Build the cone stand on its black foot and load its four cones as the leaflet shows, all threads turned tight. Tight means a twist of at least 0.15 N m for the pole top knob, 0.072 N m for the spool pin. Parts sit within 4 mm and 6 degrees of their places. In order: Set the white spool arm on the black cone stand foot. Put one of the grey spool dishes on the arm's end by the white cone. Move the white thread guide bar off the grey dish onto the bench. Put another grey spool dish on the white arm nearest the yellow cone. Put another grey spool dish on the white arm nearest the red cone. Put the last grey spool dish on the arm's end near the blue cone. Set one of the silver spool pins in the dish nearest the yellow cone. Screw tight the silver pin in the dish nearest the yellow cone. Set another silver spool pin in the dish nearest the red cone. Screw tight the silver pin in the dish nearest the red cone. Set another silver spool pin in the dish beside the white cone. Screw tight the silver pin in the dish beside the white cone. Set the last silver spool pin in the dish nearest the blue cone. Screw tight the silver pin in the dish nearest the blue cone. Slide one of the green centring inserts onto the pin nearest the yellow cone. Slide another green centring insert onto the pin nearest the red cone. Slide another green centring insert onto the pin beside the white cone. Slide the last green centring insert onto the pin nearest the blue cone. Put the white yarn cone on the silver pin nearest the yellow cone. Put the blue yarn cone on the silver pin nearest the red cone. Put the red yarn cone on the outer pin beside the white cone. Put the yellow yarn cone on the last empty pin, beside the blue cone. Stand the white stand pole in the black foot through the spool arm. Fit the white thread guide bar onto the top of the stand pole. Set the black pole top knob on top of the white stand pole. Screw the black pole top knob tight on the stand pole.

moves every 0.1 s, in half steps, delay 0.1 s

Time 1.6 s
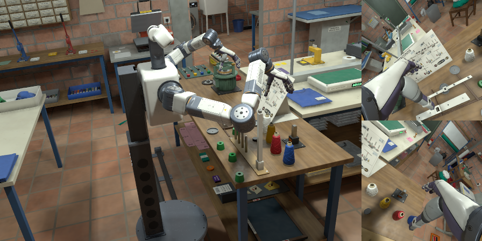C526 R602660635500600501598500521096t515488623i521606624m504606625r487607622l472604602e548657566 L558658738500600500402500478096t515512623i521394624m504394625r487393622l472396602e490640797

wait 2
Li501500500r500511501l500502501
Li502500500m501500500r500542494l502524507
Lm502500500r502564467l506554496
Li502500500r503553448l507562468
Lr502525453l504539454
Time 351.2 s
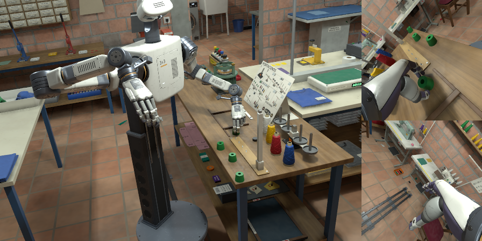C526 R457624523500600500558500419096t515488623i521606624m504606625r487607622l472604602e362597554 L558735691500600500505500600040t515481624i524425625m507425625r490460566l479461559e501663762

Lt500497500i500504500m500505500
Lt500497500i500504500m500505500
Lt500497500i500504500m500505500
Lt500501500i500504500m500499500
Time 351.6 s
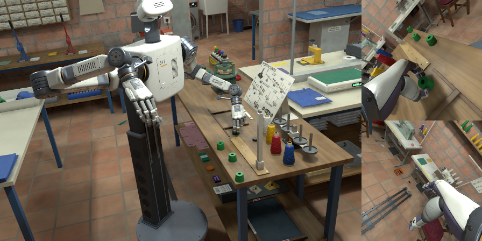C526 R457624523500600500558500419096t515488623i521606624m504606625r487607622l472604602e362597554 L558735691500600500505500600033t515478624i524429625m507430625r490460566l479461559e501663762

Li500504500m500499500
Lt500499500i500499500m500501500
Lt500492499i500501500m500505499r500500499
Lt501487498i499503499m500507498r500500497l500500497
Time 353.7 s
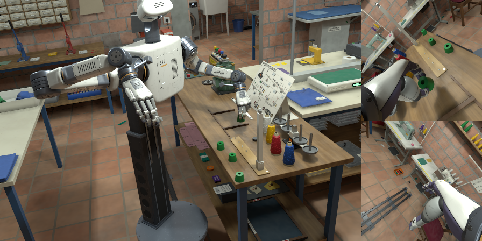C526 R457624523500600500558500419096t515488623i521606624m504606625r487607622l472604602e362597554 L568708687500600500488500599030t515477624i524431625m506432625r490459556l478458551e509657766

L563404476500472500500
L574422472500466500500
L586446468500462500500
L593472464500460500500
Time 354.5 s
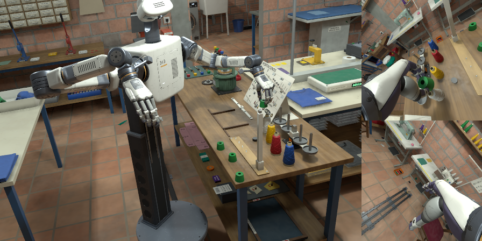C526 R457624523500600500558500419096t515488623i521606624m504606625r487607622l472604602e362597554 L600689675500600500444500583030t515477624i524431625m506432625r490457556l478458551e538652757

L593510464502458500500i499507498
L589514465500460500500m500508498
L584516468500464498500
L564514474500470498500
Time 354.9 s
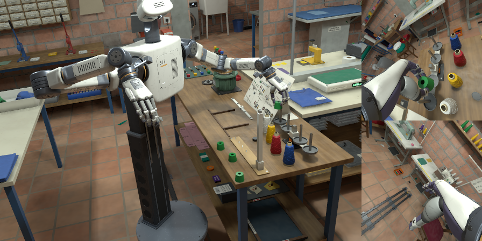C526 R457624523500600500558500419096t515488623i521606624m504606625r487607622l472604602e362597554 L618690669500600501423499564030t515477624i524432625m506432626r490457556l478458551e548656745

L547510479500478498500
L524506487
hold
hold
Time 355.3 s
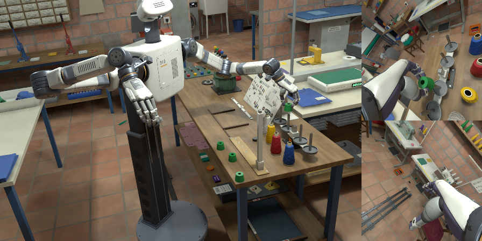C526 R457624523500600500558500419096t515488623i521606624m504606625r487607622l472604602e362597554 L626692665500600501416500554030t515477624i524432625m506432626r490457556l478458551e551659738

hold
L500500502500498500500
hold
L500500500
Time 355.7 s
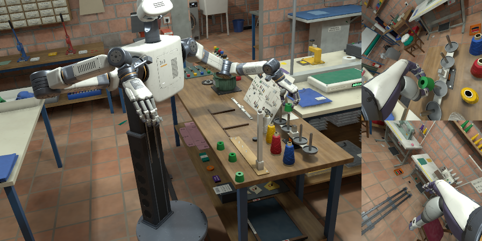C526 R457624523500600500558500419096t515488623i521606624m504606625r487607622l472604602e362597554 L626692665501600501415500553030t515477624i524432625m506432626r490457556l478458551e551659738

hold
hold
L502514498502502498500
L503528495504502497500
L504538497
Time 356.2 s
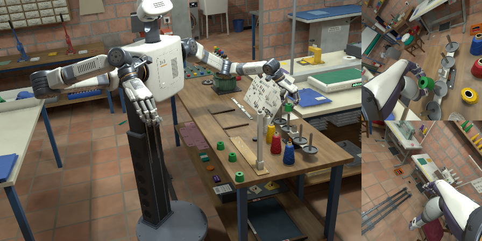C526 R457624523500600500558500419096t515488623i521606624m504606625r487607622l472604602e362597554 L626694665501600502416500554030t515477624i524432625m506432626r490457556l478458551e551660738

L502538498502500498500
L500546500
L498558500
L500566502
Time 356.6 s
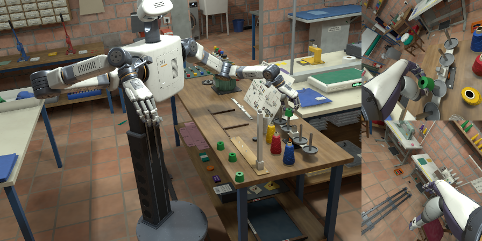C526 R457624523500600500558500419096t515488623i521606624m504606625r487607622l472604602e362597554 L627702665502600503416501554030t515477624i524432625m506432626r490457556l478458551e549663737

L500570498
L502568500
L500564500
L500550500
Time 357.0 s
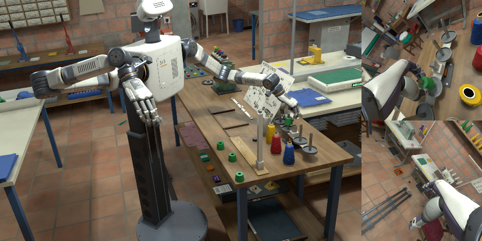C526 R457624523500600500558500419096t515488623i521606624m504606625r487607622l472604602e362597554 L627714665502600503416500554030t515477624i524432625m506432626r490457556l478458551e547667735

L500536500
L498520498
L496510499
hold
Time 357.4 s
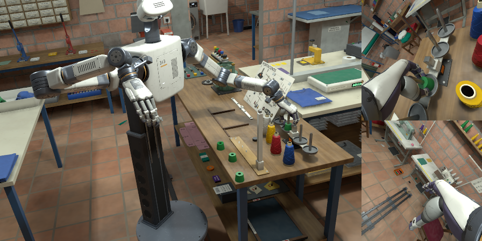C526 R457624523500600500558500419096t515488623i521606624m504606625r487607622l472604602e362597554 L627722665503600503416501554030t515477624i524432625m506432626r490457556l478458551e545669733

hold
hold
hold
Lt500491498i499504499m500505498
L500500500t500498500i500501500m500501500
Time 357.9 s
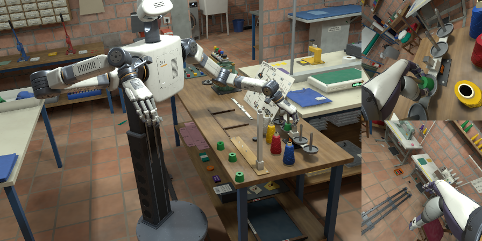C526 R457624523500600500558500419096t515488623i521606624m504606625r487607622l472604602e362597554 L626722665503600503416501554030t515477624i524432625m506432626r490457556l478458551e545669733

Lt500502500i500498500m500498500
L500496500t500504500i500496500m500496500
L500476500t500507500i500492500m500490500r500501501l500501501
L500452500t501509499i500490500m500489499r500501502
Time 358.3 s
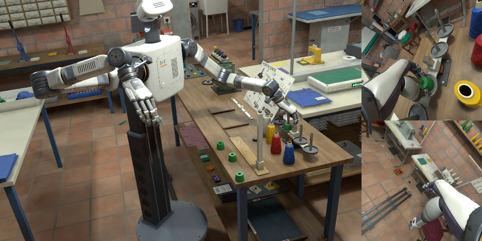C526 R457624523500600500558500419096t515488623i521606624m504606625r487607622l472604602e362597554 L626720665502600503416500554038t514481624i523428625m506427626r490457556l478458551e545669734

L500426500t501505500i500493500m500493500r500502506l501502505
L498414500r500501504l500501504
L486410501r500503505l501502506
L466414502500502502500r500502503
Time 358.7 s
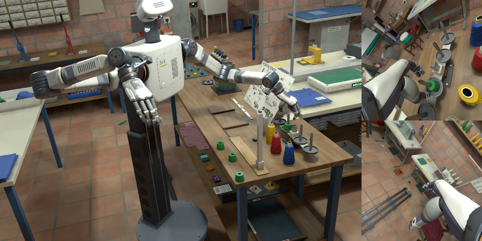C526 R457624523500600500558500419096t515488623i521606624m504606625r487607622l472604602e362597554 L625705665503600503416501554051t515486624i523421625m506420626r490459561l478460556e548664737

L436426504m501500500r500501503l501501504
L413438504498504502500
L399450493498506500500r500500502e471490540
L396458479500506500500r500500502
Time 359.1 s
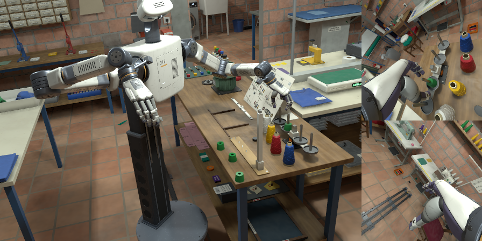C526 R457624523500600500558500419096t515488623i521606624m504606625r487607622l472604602e362597554 L613693665502600502417501555050t515486624i523421625m507420626r490461564l479461559e546660744

L402472455500506502500
L411486435500506502500r500499501
L416494420498508502500
L419498415498508502500
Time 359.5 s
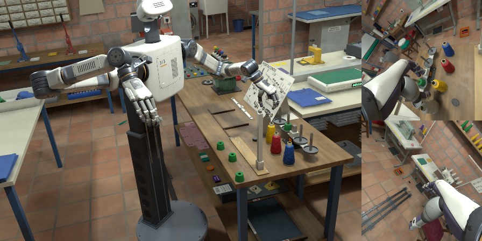C526 R457624523500600500558500419096t515488623i521606624m504606625r487607622l472604602e362597554 L592688654502600502420501559050t515486624i523421625m507420626r491460566l479461560e544664742

L421500415498508502500
L421500415500508502500
L421500415500508502500
L421500415500508502500
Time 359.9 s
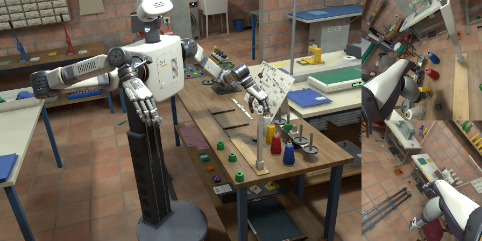C526 R457624523500600500558500419096t515488623i521606624m504606625r487607622l472604602e362597554 L577688637501600502423500563050t515486624i523421625m507420626r491460566l479461560e545673728

L421502415498506500500
L421500415498506500500
L419500415498508500500
L419500415500508502500
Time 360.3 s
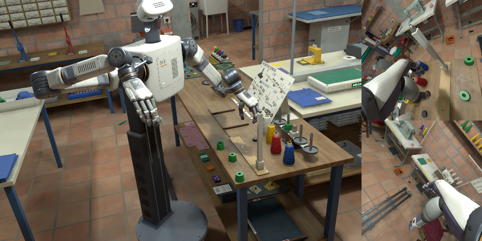C526 R457624523500600500558500419096t515488623i521606624m504606625r487607622l472604602e362597554 L561688621501600501426501567050t515486624i523421625m507420626r491460566l479461560e544680709

L421504415500508502500
L425508412498508502500
L437528414498506500500
L454550417498506500500
